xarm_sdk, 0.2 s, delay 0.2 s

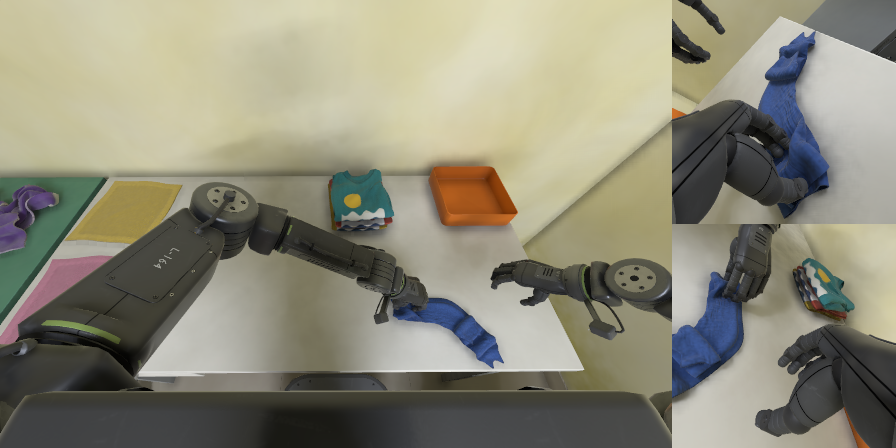R 323 -388 882, 0 0 -100, 65 76 0, 49, tips 13 9 104, 18 70 105, 4 70 105, -11 70 102, -23 72 92. L 320 -178 795, -1 0 -100, 0 100 0, 31, tips 12 -17 104, 18 -60 105, 4 -60 105, -11 -59 102, -23 -58 91. Base. Head 0 54. Camera 125 -3 1423, 58 0 -81, 0 -100 0
right.set_servo_cartesian([323.2, -387.9, 882.3, -180.0, 0.2, 139.8])
right.set_gripper_position(516)
right.move_thumb(12.8, 8.7, 104.5)
right.move_index(17.7, 69.9, 105.5)
right.move_middle(3.5, 70.4, 105.0)
right.move_ring(-10.8, 70.2, 102.0)
right.move_little(-23.3, 71.9, 91.5)
left.set_servo_cartesian([320.2, -178.0, 795.1, 179.9, -0.3, 179.9])
left.set_gripper_position(323)
left.move_thumb(12.2, -16.6, 104.5)
left.move_index(17.6, -60.0, 105.2)
left.move_middle(3.6, -59.6, 104.7)
left.move_ring(-10.5, -58.6, 102.3)
left.move_little(-23.4, -57.6, 91.4)
base.move(0.0, 0.0, 0.0)
head.move(-0.1, 54.3)

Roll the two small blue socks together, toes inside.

right.set_servo_cartesian([323.3, -388.0, 882.3, -180.0, 0.2, 139.8])
right.move_thumb(12.9, 8.8, 104.5)
right.move_index(17.7, 69.8, 105.5)
right.move_middle(3.5, 70.5, 104.9)
right.move_ring(-10.8, 70.4, 102.0)
right.move_little(-23.1, 71.5, 91.4)
left.set_servo_cartesian([320.9, -183.3, 793.6, 179.8, -0.3, 180.0])
left.set_gripper_position(188)
left.move_thumb(12.5, -23.6, 104.5)
left.move_index(17.6, -52.2, 105.3)
left.move_middle(3.6, -53.2, 105.7)
left.move_ring(-10.5, -50.5, 102.3)
left.move_little(-23.5, -50.1, 91.4)
base.move(-0.1, 0.2, 0.0)
